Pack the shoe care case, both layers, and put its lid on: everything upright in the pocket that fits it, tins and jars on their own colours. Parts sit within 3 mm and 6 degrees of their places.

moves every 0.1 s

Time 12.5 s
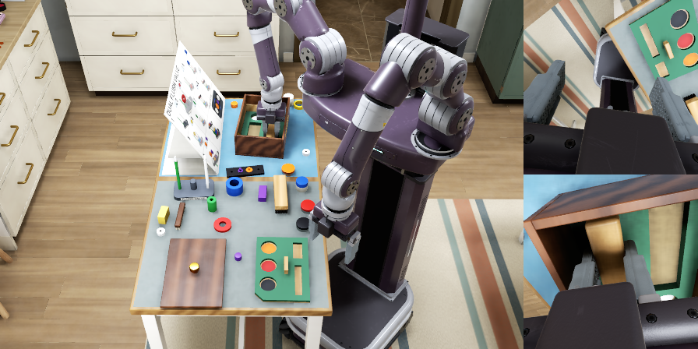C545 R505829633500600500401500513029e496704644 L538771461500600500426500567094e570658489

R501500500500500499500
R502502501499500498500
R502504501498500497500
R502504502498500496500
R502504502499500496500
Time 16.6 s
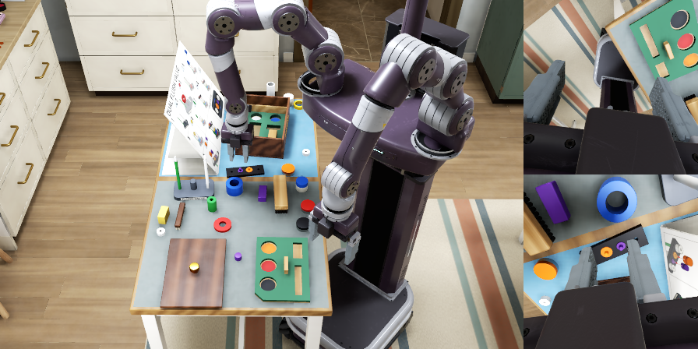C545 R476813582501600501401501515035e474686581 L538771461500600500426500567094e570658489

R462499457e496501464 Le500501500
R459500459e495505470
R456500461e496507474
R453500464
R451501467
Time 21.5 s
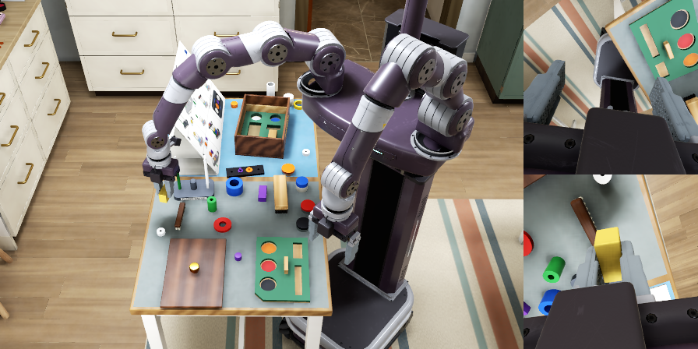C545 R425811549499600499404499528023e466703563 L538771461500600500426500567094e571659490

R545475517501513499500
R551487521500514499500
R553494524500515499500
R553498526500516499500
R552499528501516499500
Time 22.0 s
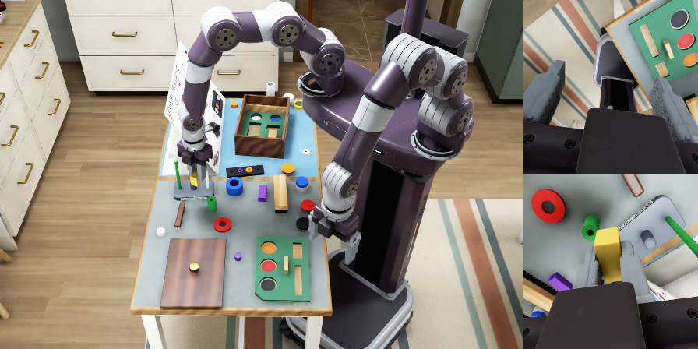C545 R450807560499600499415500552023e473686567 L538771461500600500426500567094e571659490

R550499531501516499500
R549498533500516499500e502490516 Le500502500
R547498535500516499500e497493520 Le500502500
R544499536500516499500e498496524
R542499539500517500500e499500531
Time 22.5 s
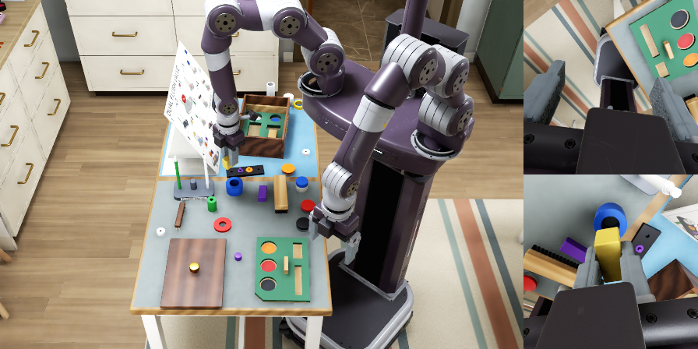C545 R474807578500600499433501574023e474681577 L538771461500600500426500567094e571659490

R540499541501517500500e500502537
R538499543501517500500e501503545
R535499544501516499500e504505552
R532499547501516499500
R530499548501516500500
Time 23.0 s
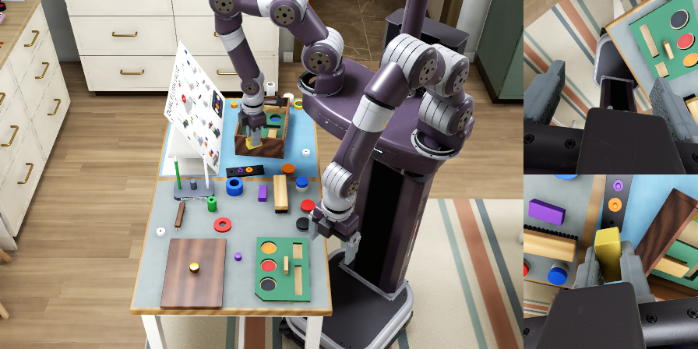C545 R491807601500600499458501591023e476682603 L538771461500600500426500567094e571659490

R527500550501517500500
R525501551501517500500
R522502552501516499500
R519504553501515499500
R516508553501515499500
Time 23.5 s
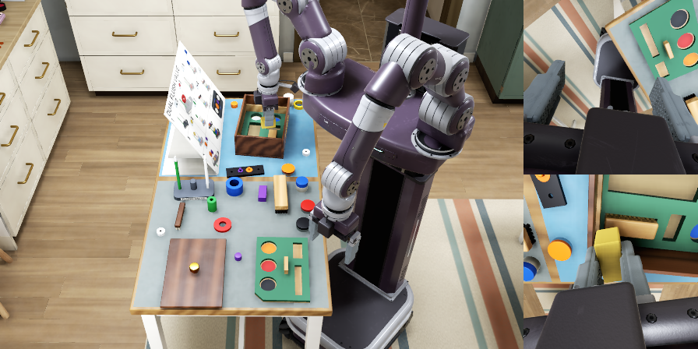C545 R503809628500600499486501599023e494683635 L538771461500600500426500567094e570659489

R514512553501515500500
R511519551501514500500
R509525547501513500500
R506530536501511499500
R503530524501509499500
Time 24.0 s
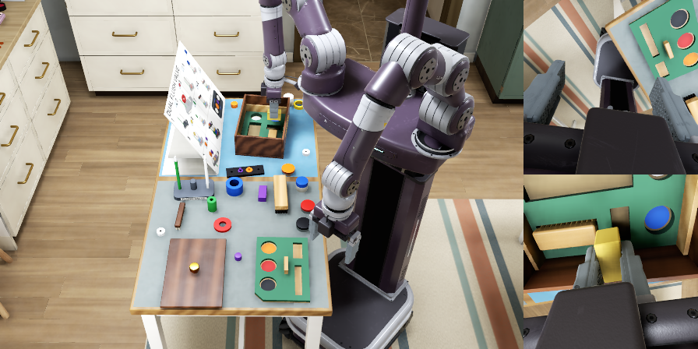C545 R508821651500600499509501600023e507693651 L538771461500600500426500567094e570659489

R501525512501506500500
R501519505
R501512501501501500500
R500506501
R500502500
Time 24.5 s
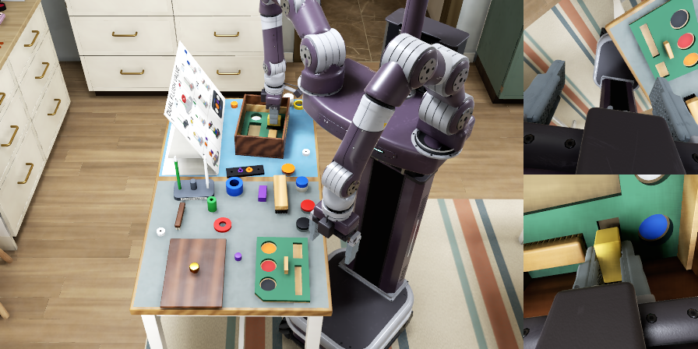C545 R508829653500600500513500599023e507702654 L538771461500600500426500567094e570659489

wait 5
R500500499
hold
hold
hold
R501500500501500501500
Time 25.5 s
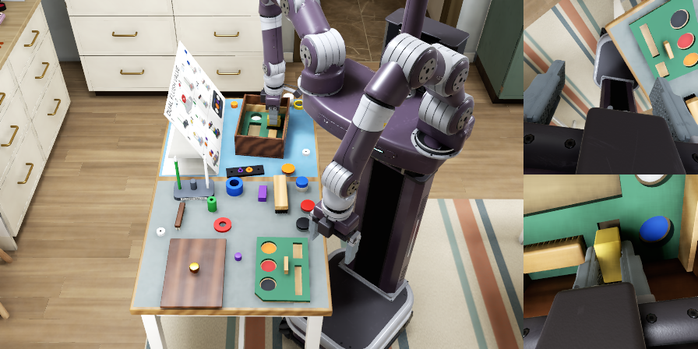C545 R507829653500600500513500599023e507703654 L538771461500600500426500567094e570659489

R501501500503500502500
R501503500504500502500
R500504500504499502500
R500504500504499502500
R500504500503500502500
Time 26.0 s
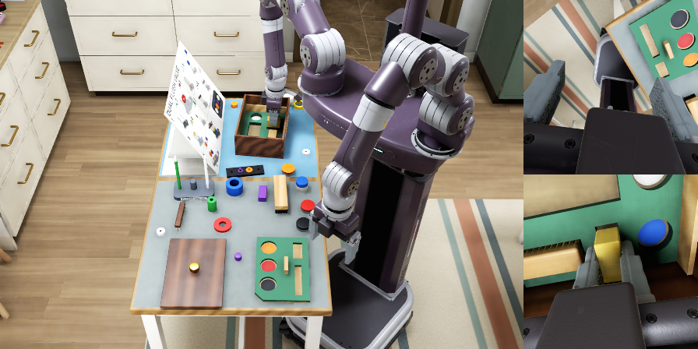C545 R507831653497600506512495599023e507705654 L538771461500600500426500567094e570659489

R500503500
R501503500501500501500
R501502499
R502501497
R502500497
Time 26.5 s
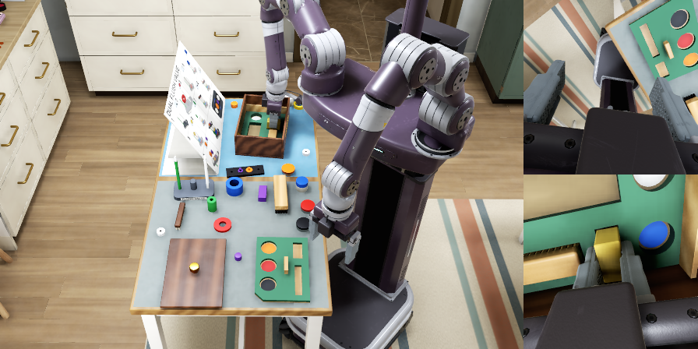C545 R507833653496600507513493599023e507707654 L538771461500600500426500567094e570659489

R502501498499500499500
R501502500498500499500
R500503500497500498500
R500504501496500498500
R500504501496500498500
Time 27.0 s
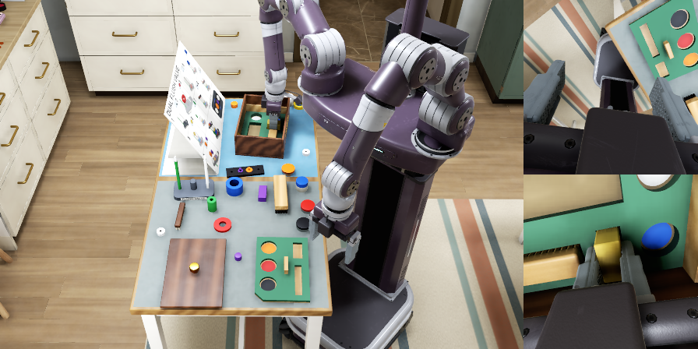C545 R507834653498600503512497599023e507708654 L538771461500600500426500567094e570659489

R500503501496500498500
R500503500498500499500
R501503500
R501502499
hold
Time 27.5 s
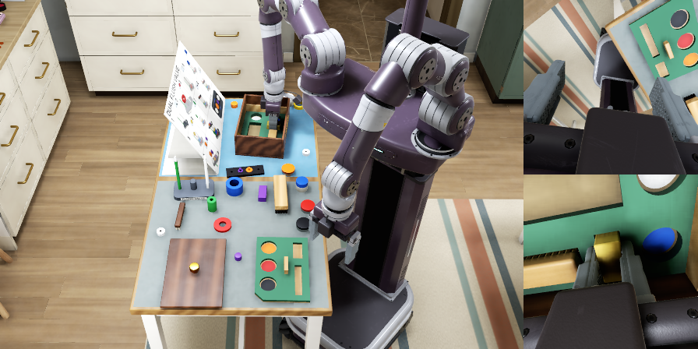C545 R507836653500600500513500599023e507710655 L538771461500600500426500567094e570659489

hold
R501500499500500500510 L509500503
R501498499500500500506 L518500506
R501489499 L529499510
R501476499 L536499513
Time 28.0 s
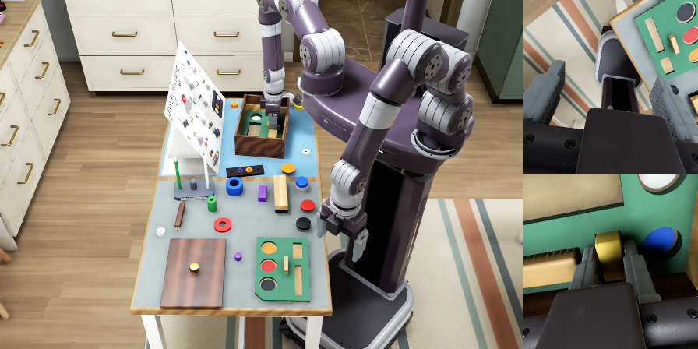C545 R507835653500600500513500599029e507708655 L545771464500600500426500567094e574656491

R499462496 L536499513
R496453490 L531500511501500499500
R491451480 L523500508
R487456469 L515500505
R482467458 L509500502
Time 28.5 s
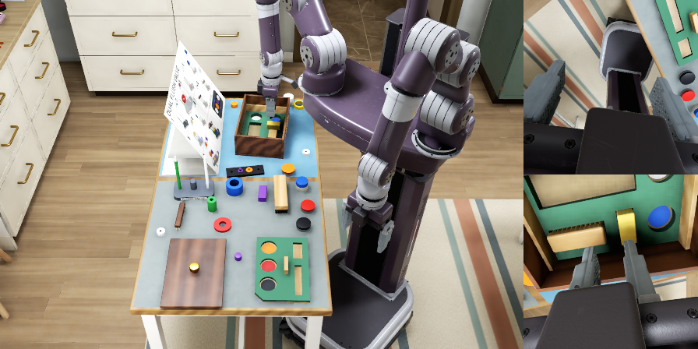C545 R504813646500600500513500599029e503686646 L559771469500600500426500567094e581652493

R479477451 L506500501500500500500
R478486447
R479491447e462493456 Le500500501
R481493452
R484494459
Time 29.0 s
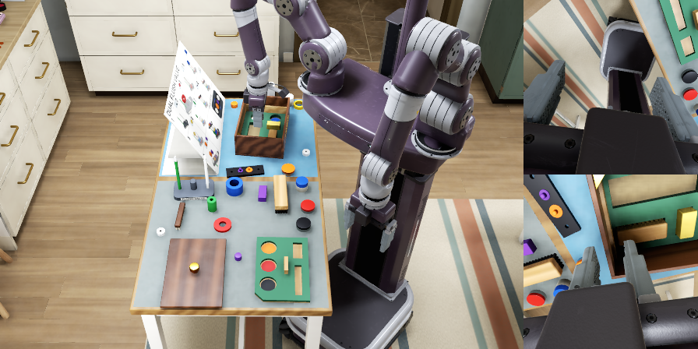C545 R493805620501600501513499599029e486679624 L560771470500600500426500567094e582652494

R488496469
R492497478
R495498487
R498499493
R499499497
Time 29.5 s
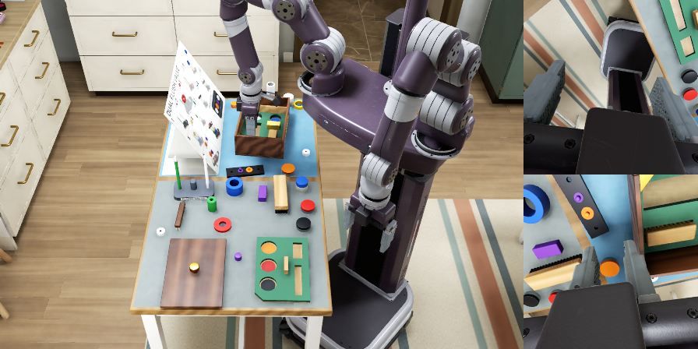C545 R488804609500600500513500599029e481678612 L560771470500600500426500567094e582652494

hold
R501499500
hold
hold
hold
L502499500
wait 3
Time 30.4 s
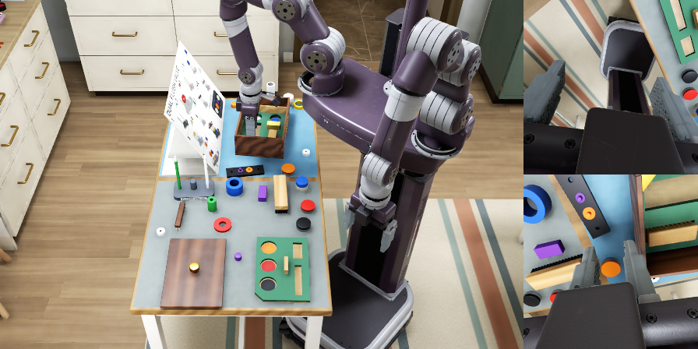C545 R488804609500600500513500599029e481678612 L560771470500600500426500567094e582652494

B497502495
B490506482
L503499500 B481512464
B473518448
B468522439
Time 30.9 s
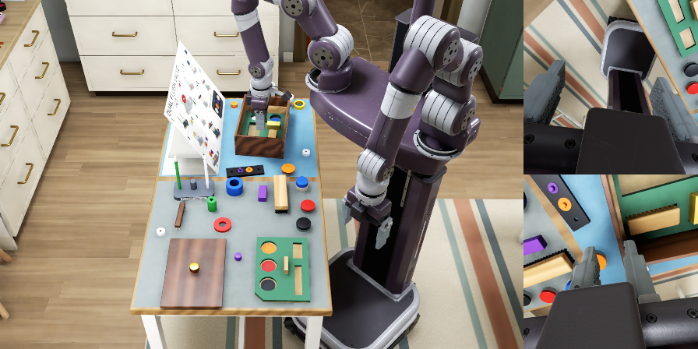C545 R499805619500600500522500598029e493678624 L559771474500600500433500574094e584652496

B466522438
B470519445
B478514458
B488508476
hold
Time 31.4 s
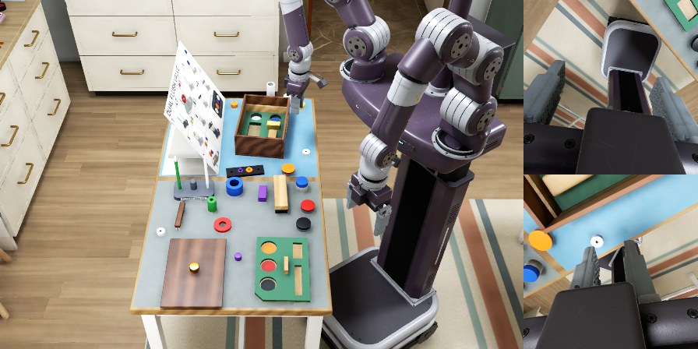C545 R527804637499600499538501592029e519678642 L561770483499600500446500584094e586652501

hold
hold
hold
hold
hold
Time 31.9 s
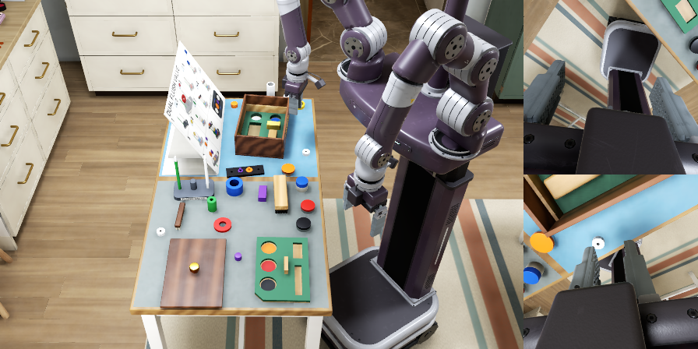C545 R525804636500600500538500593029e519678642 L559771483500600500446500584094e586652501

hold
hold
R500500498500501500531
R502500491500503500500
R505500482500507500500
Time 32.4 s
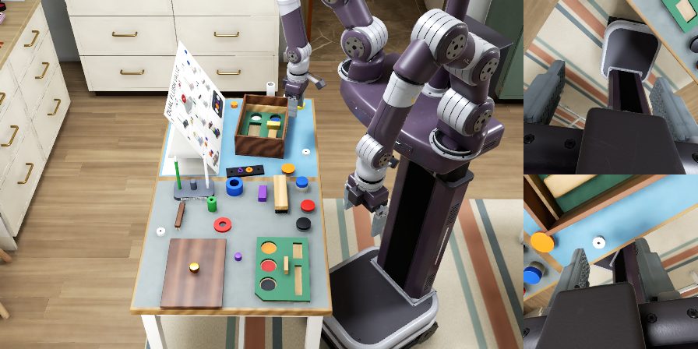C545 R526805635500600499540500592060e519679641 L559771483500600500446500584094e587652501

R505501470500512500500
R505502460500516500500
R502503455500518500500
R498503454500519500500
R495504454500520500500
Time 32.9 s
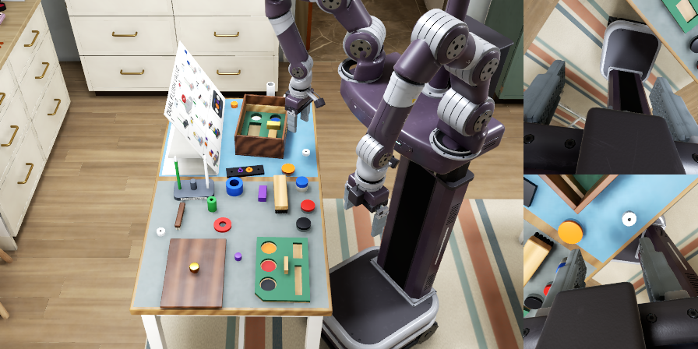C545 R526806615500600500563499577060e508682620 L559771483500600500446500584094e587652501

R492504455499520501500
R490504455499519501500
R488504456499519500500
R486505456499520500500
R485506456499520500500
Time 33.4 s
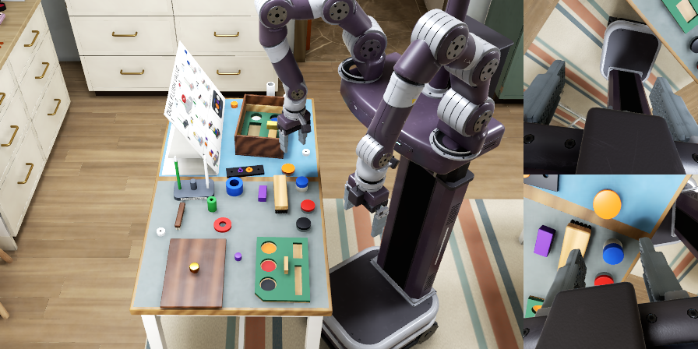C545 R520809592500600501586499550060e506684588 L559771483500600500446500584094e587652501

R485508456499519501500
R485510457499519501500
R486515457499520500500
R487519459499519500500
R490523466499516500500
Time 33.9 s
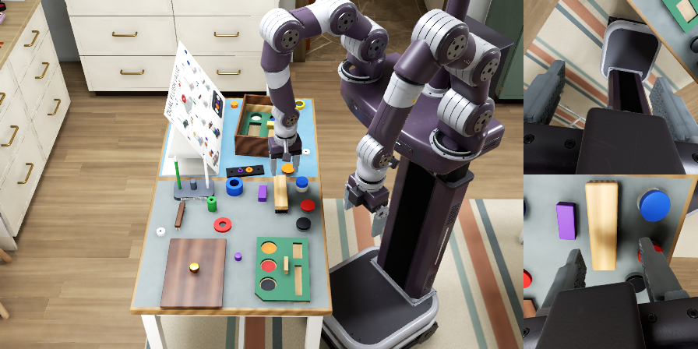C545 R513816569500600501598500518060e510689567 L559771483500600500446500584094e587652501

R493525475499514500500
R496523486499510501500
R499518494499506501500
R500512499
R500506501
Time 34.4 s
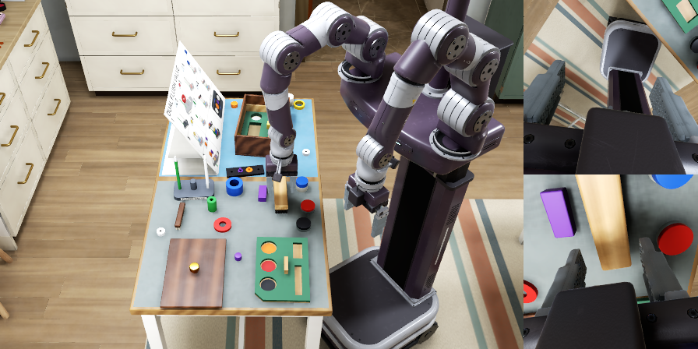C545 R511826562500600500600500502060e510700561 L559771483500600500446500584094e587652501

R500502501
hold
hold
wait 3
R501500501
hold
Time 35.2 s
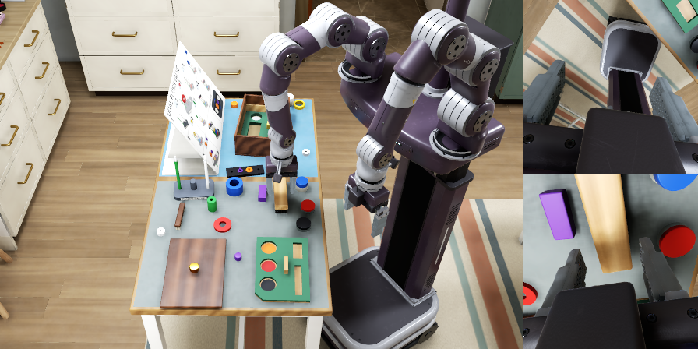C545 R511827562500600500600500502060e510701561 L559771483500600500446500584094e587652501

R501499501
hold
hold
R501506501501500500500
R501513501
R502517501
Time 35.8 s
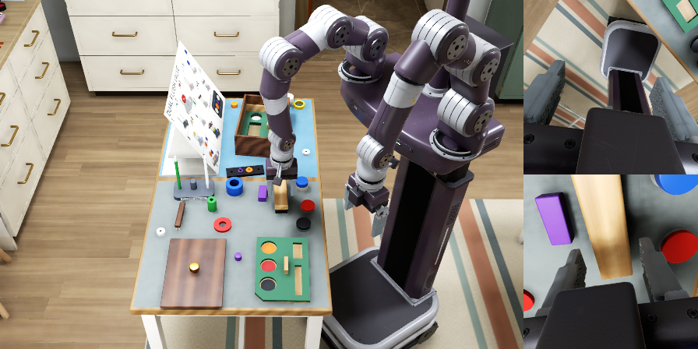C545 R511831562500600501600500503060e510703561 L559771483500600500446500584094e587652501

R501517500
R501514501
R501510501
R501506501
R501503500
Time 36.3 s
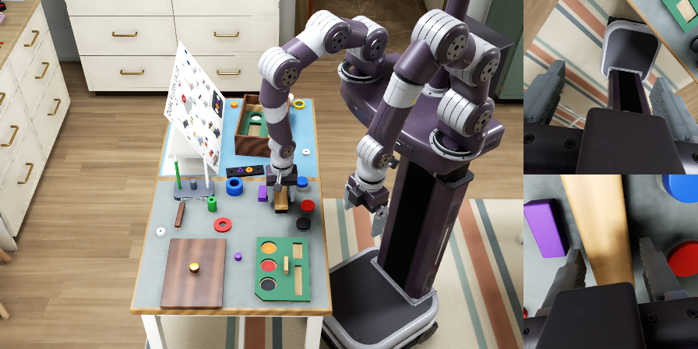C545 R511837562500600501600500502060e509710560 L559771483500600500446500584094e587652501

hold
hold
R500499500500500500474
hold
hold
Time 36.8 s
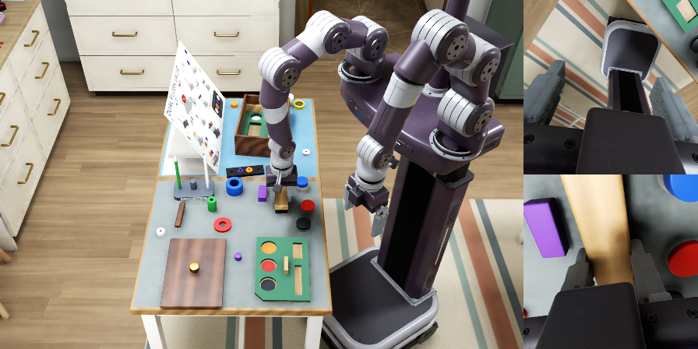C545 R511837562500600501600500502041e509711560 L559771483500600500446500584094e587652501

R501500501
R501498501
R501489501
R500478501
R499463504500501500500
R498452508
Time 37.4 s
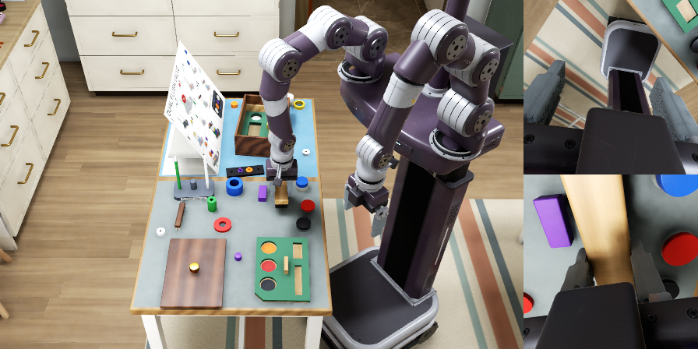C545 R511828562500600500600500502041e510702562 L559771483500600500446500584094e587652501

R496447515500502500500
R494448522500502500500
R490455532500502500500
R488462540501503499500
R485472547501503499500
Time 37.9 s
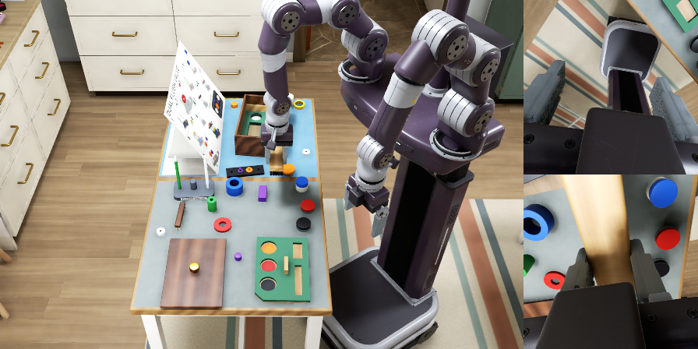C545 R507804576500600500600500498041e511678578 L559771483500600500446500584094e587652501

R485480551500503500500
R484488553500503500500e489490549 Le501500500
R484494554500503500500e491496549
R483498555500503500500e496500549
R483499555500503500500e503503547 Le500501501
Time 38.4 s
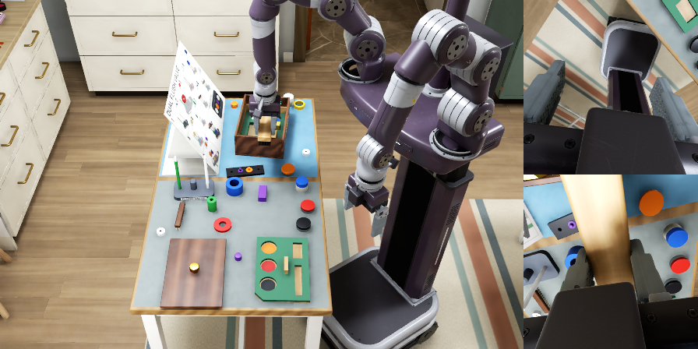C545 R498799604500600500600500493041e507673603 L559771483500600500446500584094e587652501

R481497556500503500500e505502545
R481497556500503500500e504503542
R484499552e502505537
R486502546501502500500e502508531
R490510533501502501500e498514523
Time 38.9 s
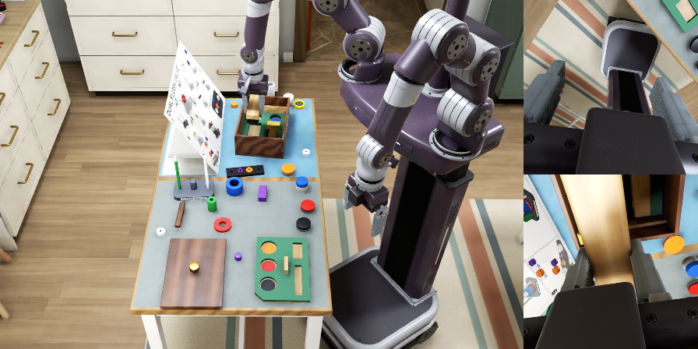C545 R489798630500600499599499488041e509675624 L559771483500600500446500584094e587652501

R495520521e494522516 Le499500500
R498534509
R500546503
R502547500
R502542500
